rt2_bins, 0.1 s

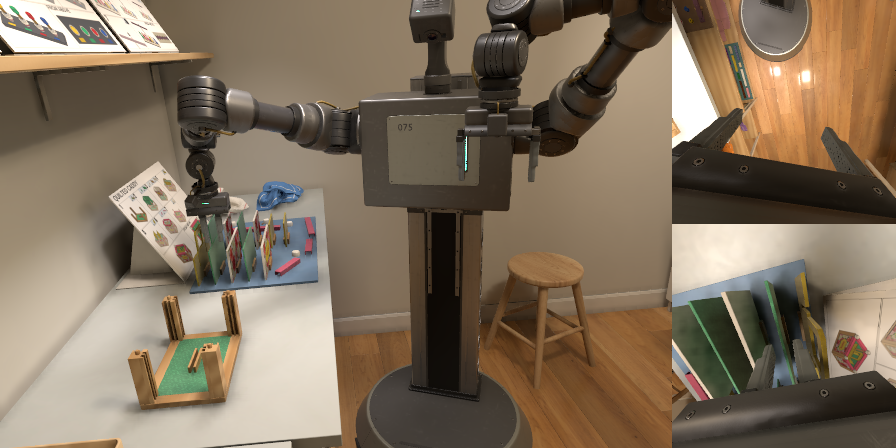R 221 -588 113, 0 0 -100, 38 -92 0, 26. L 356 151 339, 0 0 -100, 0 100 0, 110. Base. Camera 1258 177 576, -88 -34 -34, -33 94 -8

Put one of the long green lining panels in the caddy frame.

0 129 128 124 128 128 128 195 128 128 128 128 128 128 0 128 128 128
